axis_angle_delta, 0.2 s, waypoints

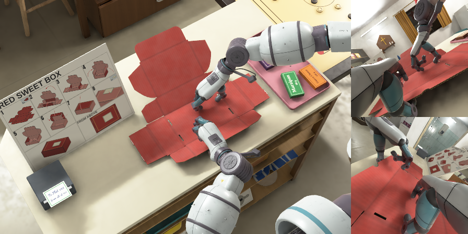R 737 -8 10, 1 0 -100, 8 100 0, 34, tips 23 20 138, 24 94 140, 9 55 93. L 622 99 34, 46 0 -89, -89 0 -46, 36, tips 23 -19 140, 23 -96 141, 8 -55 93. Base. Camera -32 662 1627, 42 -29 -86, -55 -84 1

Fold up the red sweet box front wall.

right position: -0.1 -0.2 -1.4; rotation: -0.69 0.68 0.26 0.5; gripper: 3.6; thumb: 0.1 0.0 0.1; index: -0.1 0.4 0.3; middle: 0.0 0.0 0.0
left position: 0.1 0.0 0.1; rotation: -0.09 0.99 0.11 0.5; gripper: 3.3; thumb: 0.0 -0.3 -0.2; index: 0.0 0.0 0.0; middle: 0.0 0.0 0.0
base: 0.0 0.0 0.0
